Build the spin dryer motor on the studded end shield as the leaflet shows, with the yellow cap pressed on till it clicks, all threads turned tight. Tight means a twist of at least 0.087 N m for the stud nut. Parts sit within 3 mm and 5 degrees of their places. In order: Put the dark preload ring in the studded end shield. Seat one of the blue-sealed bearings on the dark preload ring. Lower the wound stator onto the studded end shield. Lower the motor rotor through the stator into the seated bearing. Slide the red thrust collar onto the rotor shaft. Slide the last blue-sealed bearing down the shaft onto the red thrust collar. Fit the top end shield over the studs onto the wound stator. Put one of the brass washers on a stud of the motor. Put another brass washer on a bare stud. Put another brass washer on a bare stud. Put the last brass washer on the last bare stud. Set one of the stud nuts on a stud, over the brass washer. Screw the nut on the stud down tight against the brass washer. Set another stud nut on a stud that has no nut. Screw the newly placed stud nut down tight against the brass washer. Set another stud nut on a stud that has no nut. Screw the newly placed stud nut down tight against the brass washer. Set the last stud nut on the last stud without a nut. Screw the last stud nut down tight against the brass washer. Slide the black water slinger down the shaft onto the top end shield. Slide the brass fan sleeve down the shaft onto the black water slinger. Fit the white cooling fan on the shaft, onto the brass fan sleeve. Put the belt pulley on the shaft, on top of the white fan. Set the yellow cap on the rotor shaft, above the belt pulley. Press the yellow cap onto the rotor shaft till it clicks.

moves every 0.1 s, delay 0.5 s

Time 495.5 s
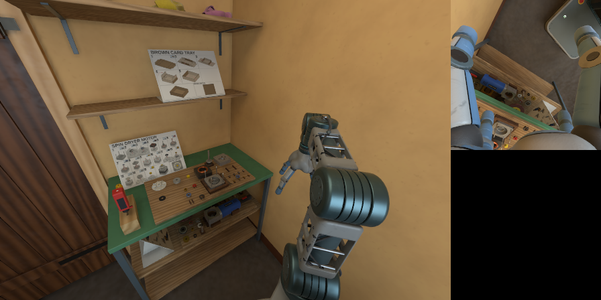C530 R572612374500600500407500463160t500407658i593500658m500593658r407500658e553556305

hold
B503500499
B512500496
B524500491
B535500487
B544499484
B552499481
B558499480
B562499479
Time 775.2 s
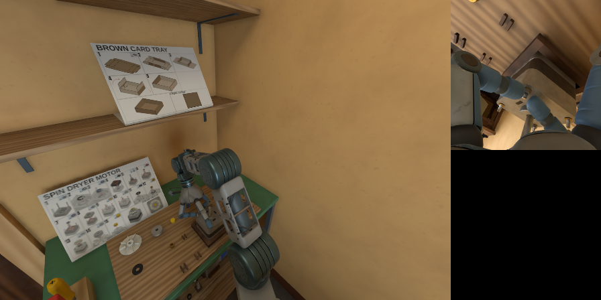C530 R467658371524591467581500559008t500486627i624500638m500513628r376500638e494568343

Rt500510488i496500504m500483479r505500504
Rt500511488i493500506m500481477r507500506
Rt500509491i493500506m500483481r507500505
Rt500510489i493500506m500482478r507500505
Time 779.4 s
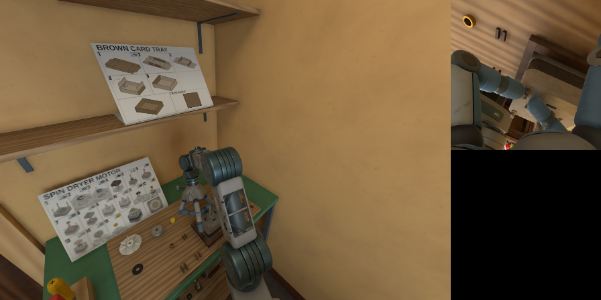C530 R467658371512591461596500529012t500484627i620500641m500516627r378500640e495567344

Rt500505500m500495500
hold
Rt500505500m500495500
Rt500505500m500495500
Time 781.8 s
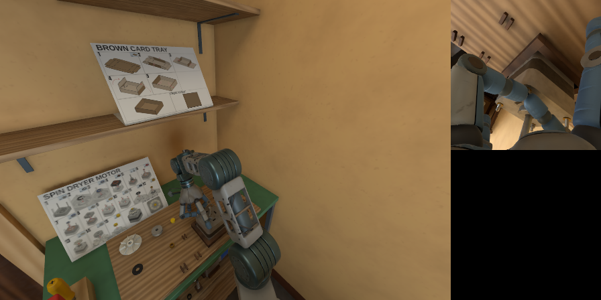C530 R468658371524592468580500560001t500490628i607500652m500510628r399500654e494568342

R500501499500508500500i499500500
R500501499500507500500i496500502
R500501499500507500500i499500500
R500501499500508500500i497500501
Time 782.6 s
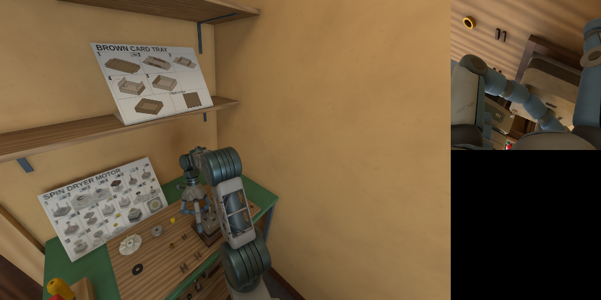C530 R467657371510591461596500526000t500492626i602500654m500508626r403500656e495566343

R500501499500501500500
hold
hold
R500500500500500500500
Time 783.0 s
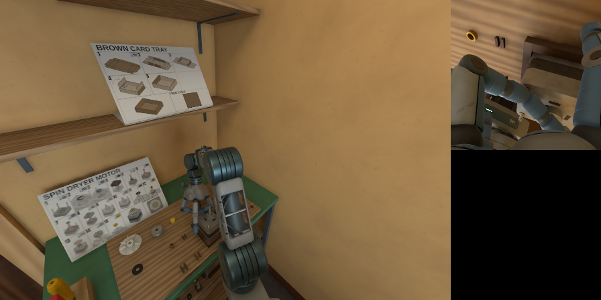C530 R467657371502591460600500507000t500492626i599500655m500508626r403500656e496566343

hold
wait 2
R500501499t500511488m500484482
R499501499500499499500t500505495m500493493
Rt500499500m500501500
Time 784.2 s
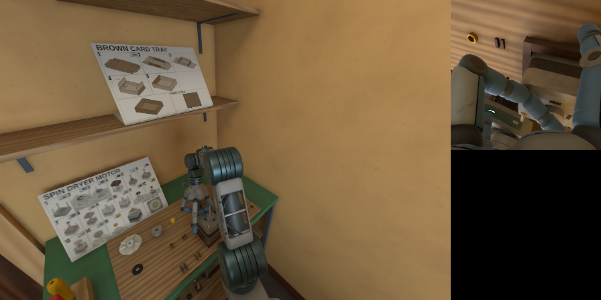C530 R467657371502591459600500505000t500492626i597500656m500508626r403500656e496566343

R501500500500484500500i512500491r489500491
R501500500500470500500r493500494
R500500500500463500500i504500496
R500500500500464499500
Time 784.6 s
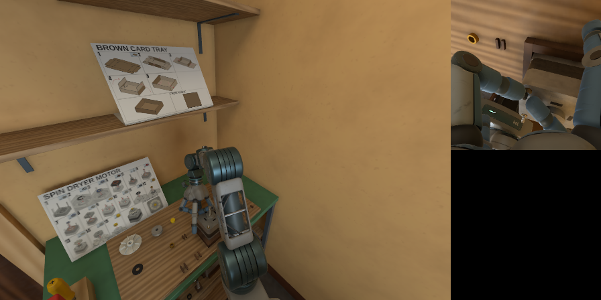C530 R467658371502591459600500505008t500486627i601500654m500513626r398500654e496566343

R500500500501477499500
Ri501500499
hold
R500500500500500500500
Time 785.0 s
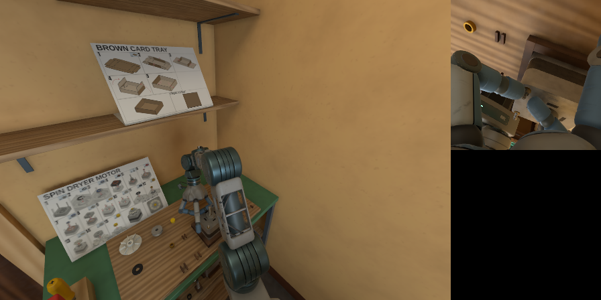C530 R467658371511591461596500528011t500485627i622500640m500516627r378500640e495566343

hold
hold
Rt500505500m500495500
hold
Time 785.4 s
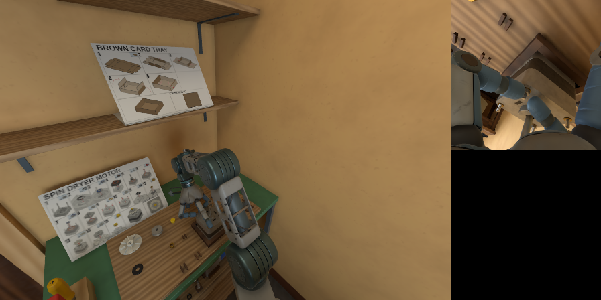C530 R468658371524591467581500559011t500485627i623500639m500515627r376500638e493567342

Rt500505500m500495500
Rt500505500m500495500
Rt500500499m500495500
Rt500503497m500496496
Rt500508490i497500502m500488486r503500503
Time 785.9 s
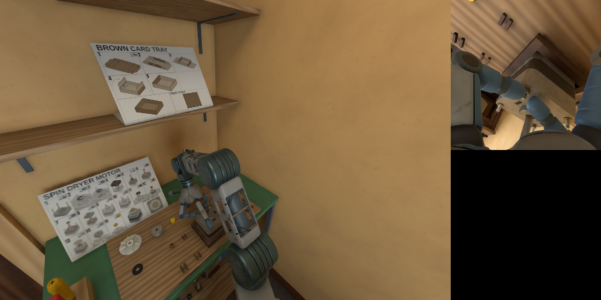C530 R468658371524591467581500559007t500487628i624500638m500514627r376500638e493567342

Rt500514485i494500505m500482477r506500505
Rt500515484i493500506m500480474r507500506
Ri493500505r507500506
Ri493500505r507500505
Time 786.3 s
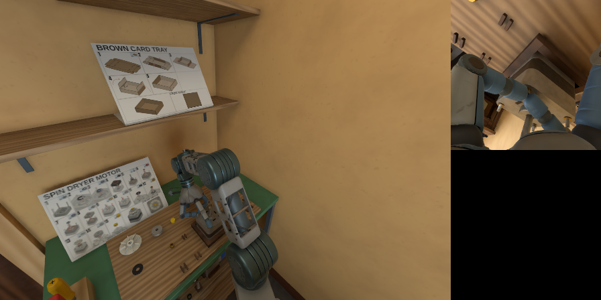C530 R468658371524591467581500559001t500489629i624500638m500510629r376500638e493567342

Ri493500505r507500505
Ri493500505r507500505
Ri493500505r507500505
Ri493500504r507500505
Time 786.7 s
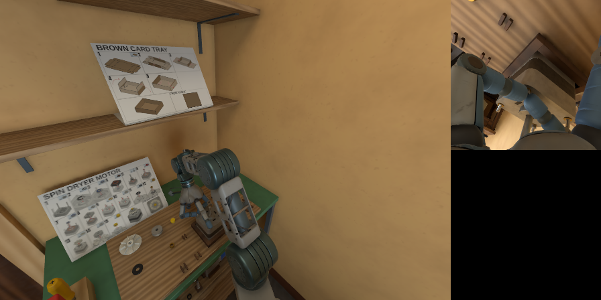C530 R468658371524591467581500559001t500489628i618500643m500510628r382500643e493567342

Ri493500504r505500503
R500500500500501500500i492500504r501500500
R500500500500505500500i492500504r498500499
R500500500500509500500r501500500
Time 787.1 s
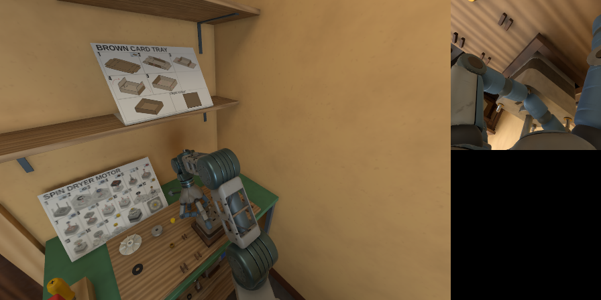C530 R468658371524591467581500559001t500489628i610500649m500510628r390500649e493567342

R500500500500515500500r503500502
R500500500500519500500r501500501
R500500500500516500500r502500501
R500500500500511500500r500500499
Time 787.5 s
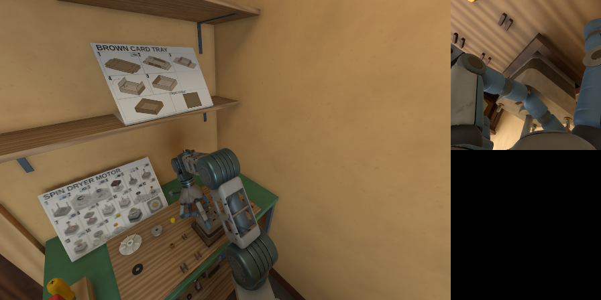C530 R468658371524591467582500558001t500489628i602500654m500510628r395500652e493567342

R500501499500508500500t500512488m500482479r498500499
R500501499500508500500r501500500
R500501499500507500500r504500502
R500501499500508500500r501500501
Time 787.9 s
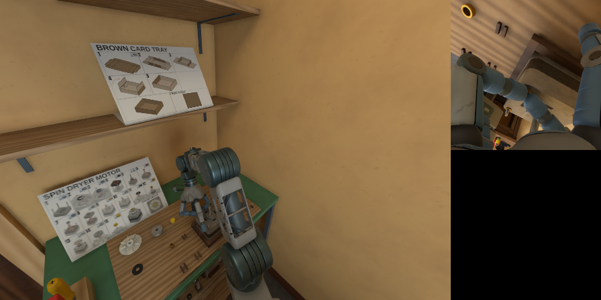C530 R467658371516591463592500539001t500489628i598500656m500509627r395500653e494567343

R500502499500513500500r503500501
R500502499500517500500
R500501499500512500500t500513487r499500499
R500501499500505500500r502500501
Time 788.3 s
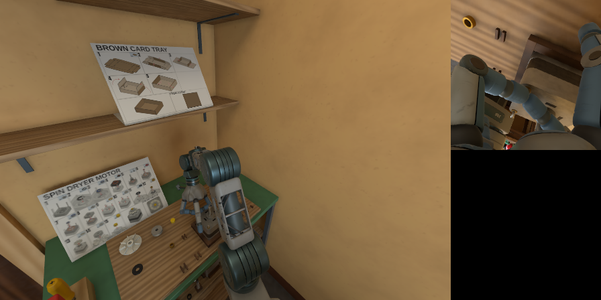C530 R467657371511591461596500526000t500492626i597500656m500508626r395500653e494566343

Rt500513486r504500502
Rr504500502
Rt500510490m500485484r501500500
Rt500504497m500495495r498500499
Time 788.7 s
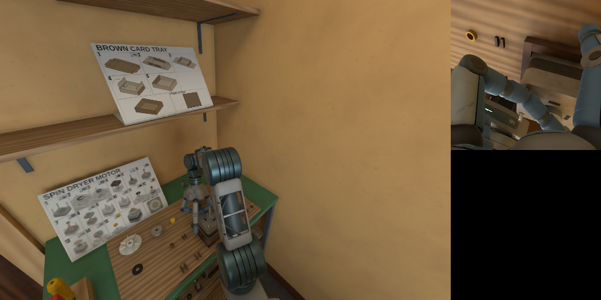C530 R467657371504592460600500509000t500492626i597500656m500508626r399500654e495566343

Rt500499500m500501500r497500499
Rt500497500m500503500
Rt500494500m500505500
Rt500493501i513500493m500507501r489500493
Ri518500489r484500489
R500500500t500498501i520500488m500503502r484500489
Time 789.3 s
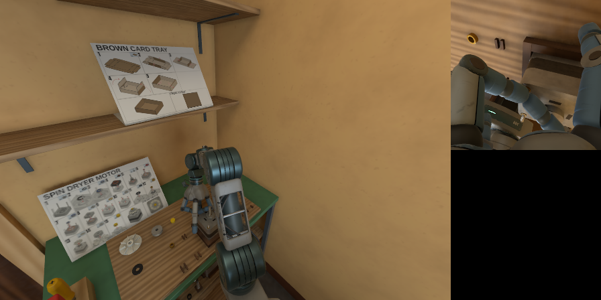C530 R467657371502592460600500505000t500492627i597500656m500508626r400500655e496565343

Ri516500489m500501501r487500490
R500500500500497500500i510500492r491500493
R500500500500485500500i506500495r494500495e498503504
R500501500500471500500
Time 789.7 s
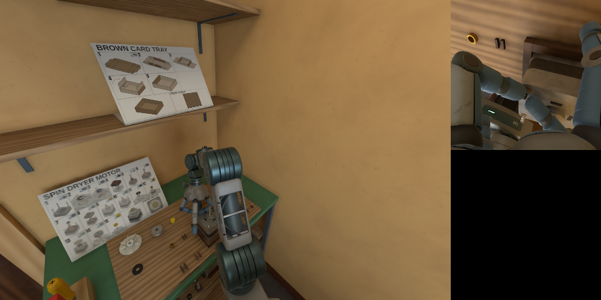C530 R467658371502592460600500505009t500485627i603500653m500513626r394500652e496565343

R501501500500465499500i502500498
R500500500500466499500r499500499
R500499500500479500500
R500499500500493500500
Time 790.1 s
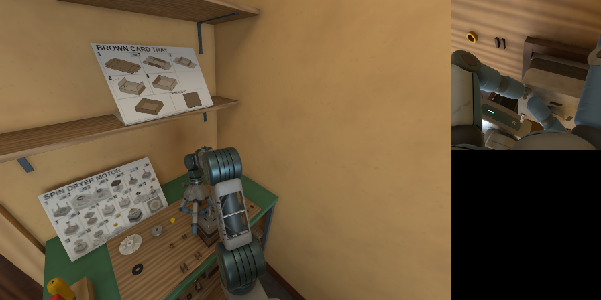C530 R467658371504592460600500510012t500484628i621500641m500515627r379500640e496565343

hold
hold
Rt500505500m500495500
hold
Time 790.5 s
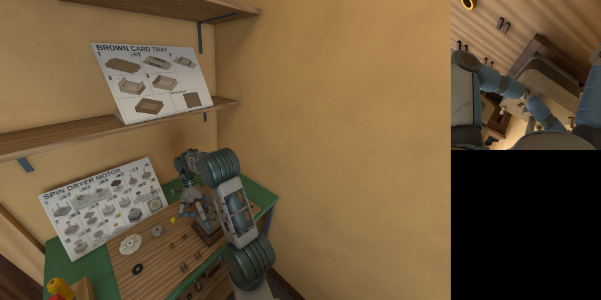C530 R468658371522591466584500554012t500484628i623500639m500515627r376500638e494567343

Rt500505500m500495500
Rt500505500m500495500
Rt500505500m500495500
Rt500503497m500496496
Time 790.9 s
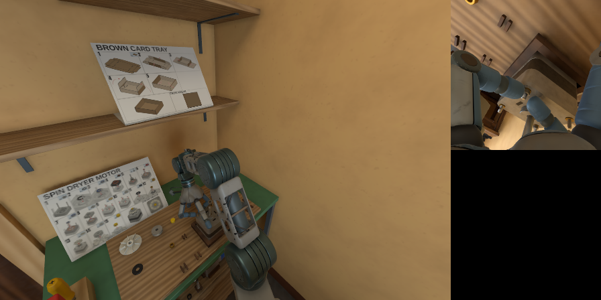C530 R468658371523591466583500556011t500484628i624500639m500515627r376500638e493567342

Rt500508490i497500502m500487486r503500503
R501502500t500512483i494500505m500481475r506500505
Rt500514482i493500506m500479473r507500506
Rt500515483i493500505m500479474r507500506
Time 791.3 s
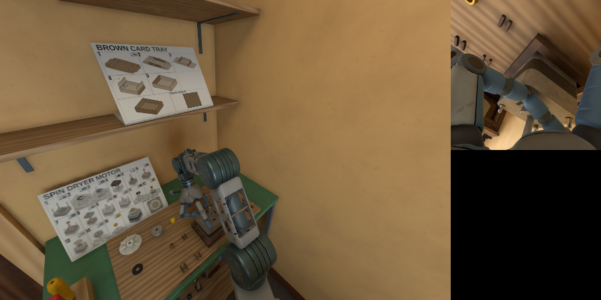C530 R468658371523591466583500556001t500490629i624500639m500510628r376500638e493567342

Ri493500505r507500505
Ri493500505r507500505
Ri493500505r507500505
Ri493500505r507500505
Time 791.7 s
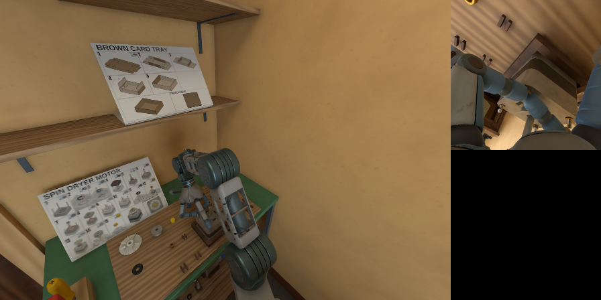C530 R468658371523591466583500556001t500490628i621500641m500510628r378500640e493567343

Ri493500504r507500505
Ri493500504r505500503
Ri494500504r501500501
R500500500500504500500i493500503r498500499
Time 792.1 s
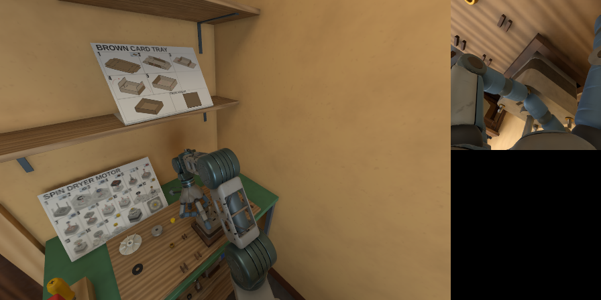C530 R468658371523591466583500556001t500490628i612500648m500510628r388500648e493567343

R500500500500508500500i496500502r500500499
R500500500500514500500i499500500r498500499
R500500500500518500500i498500501r499500499
R500500500500497500500r503500501
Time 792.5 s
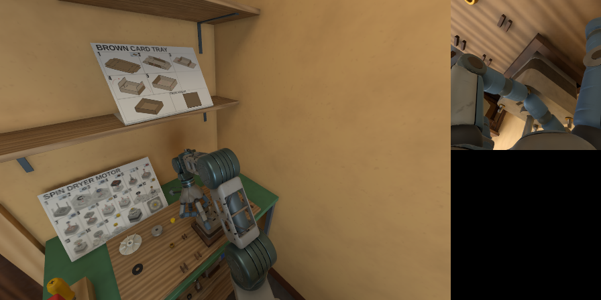C530 R468658371523591466583500556001t500490628i604500653m500510628r395500653e493567343

Rr502500501
Rr504500502
Rr505500502
hold
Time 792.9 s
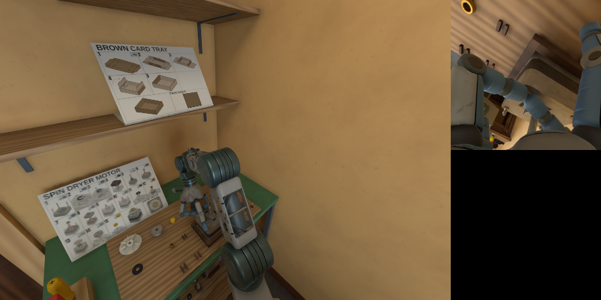C530 R467658371517591463590500543001t500489628i599500655m500510628r393500652e493567343

Rt500512487m500483481r502500501
Rt500504496m500494494r498500499
R500500500500499500500t500499500m500501500r496500499
Rt500496500m500504500r497500499
R500500500500500500500t500494500m500506500
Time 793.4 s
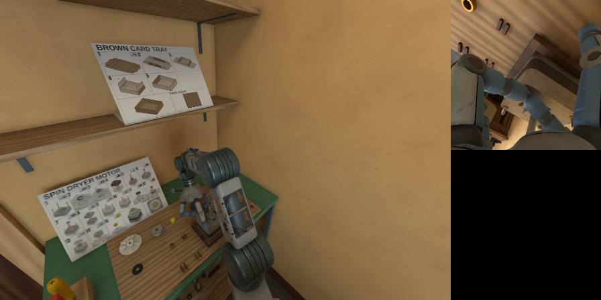C530 R467658371520591464587500549001t500490628i598500656m500510628r397500653e493567343

R500500500500501500500t500495500i502500499m500505500r499500499
Rt500498500i514500492r491500494
Ri518500489r488500492
Ri518500488r487500491
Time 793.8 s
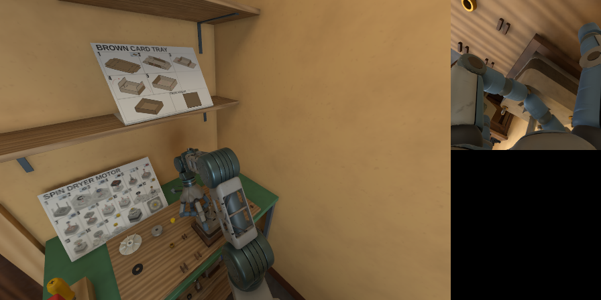C530 R467658371520591465587500549002t500489628i598500656m500510628r397500654e493567343

Rt500506499i517500487m500495500r486500489
hold
R500500499i507500494m500495500
Rt500505500m500495500
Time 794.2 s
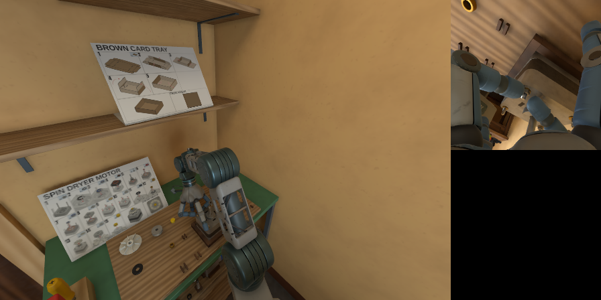C530 R467658371520591464587500549012t500484628i604500653m500515628r392500651e493567343

Rt500500501m500495500
Rt500502498i499500501m500496496
Rt500508491i496500504m500487486r503500502
Rt500513484i494500505m500481476r506500505
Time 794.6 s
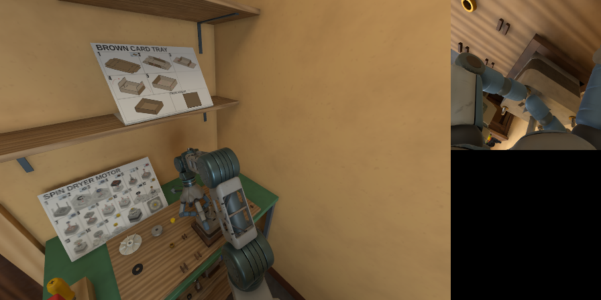C530 R467658371520591464587500549004t500489627i623500639m500512628r378500640e493567343

Rt500514483i493500506m500480474r507500506
Rt500515484i493500505m500479474r507500505
Ri493500505r507500505
Ri493500505r507500505
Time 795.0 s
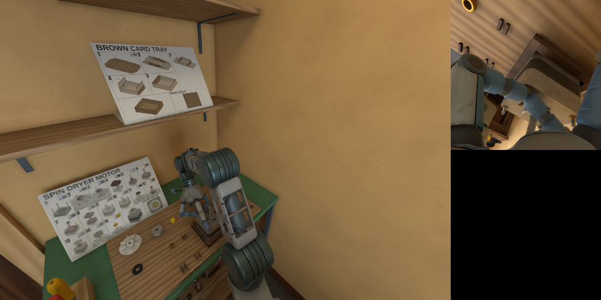C530 R467658371520591464587500549002t500489628i624500638m500510628r376500638e493567342

Ri493500505r507500505
Ri493500505r507500505
Ri493500504r507500504
Ri493500504r507500504
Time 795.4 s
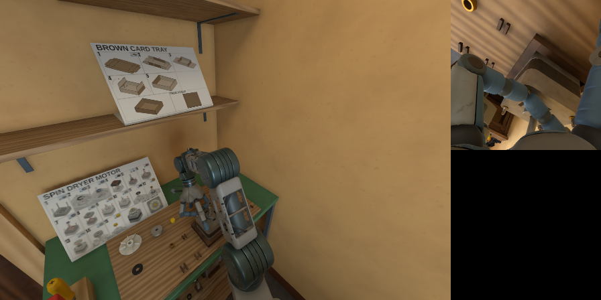C530 R467658371520591464587500549001t500490628i616500645m500510628r384500645e493567342

Ri493500504r507500504
R500501500500501500500i493500503r508500504
R500501500500507500500
R500500500500514500500
